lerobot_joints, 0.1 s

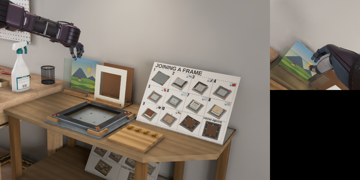R joints 66 42 -75 79 22 -61 73, 665 -268 214, 27 -11 -96, 89 -36 29, 16, tips 13 25 104, 20 54 105, 5 54 105, -8 34 56, -18 33 50. Torso joints 830. Base. Camera -1031 -830 585, 95 13 -29, 15 -99 6
{"j1.pos": 66.0, "j2.pos": 42.5, "j3.pos": -75.1, "j4.pos": 79.1, "j5.pos": 22.0, "j6.pos": -60.9, "j7.pos": 73.4, "grip.pos": 20, "thumb_x.pos": 12.6, "thumb_y.pos": 25.1, "thumb_z.pos": 104.4, "index_x.pos": 19.9, "index_y.pos": 53.9, "index_z.pos": 105.1, "middle_x.pos": 5.2, "middle_y.pos": 53.9, "middle_z.pos": 105.3, "ring_x.pos": -8.5, "ring_y.pos": 33.8, "ring_z.pos": 55.8, "little_x.pos": -17.8, "little_y.pos": 32.7, "little_z.pos": 50.0, "t1.pos": 830.2, "forward.pos": 0.0, "left.pos": 0.0, "turn_left.pos": 0.0}

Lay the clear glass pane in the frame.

{"j1.pos": 64.8, "j2.pos": 41.9, "j3.pos": -75.2, "j4.pos": 77.8, "j5.pos": 20.9, "j6.pos": -59.8, "j7.pos": 74.1, "grip.pos": 20, "thumb_x.pos": 13.1, "thumb_y.pos": 25.2, "thumb_z.pos": 103.8, "index_x.pos": 19.9, "index_y.pos": 54.0, "index_z.pos": 105.0, "middle_x.pos": 5.2, "middle_y.pos": 54.2, "middle_z.pos": 104.7, "ring_x.pos": -8.5, "ring_y.pos": 33.8, "ring_z.pos": 56.0, "little_x.pos": -17.5, "little_y.pos": 32.8, "little_z.pos": 50.4, "t1.pos": 830.2, "forward.pos": -0.1, "left.pos": 0.1, "turn_left.pos": 0.0}
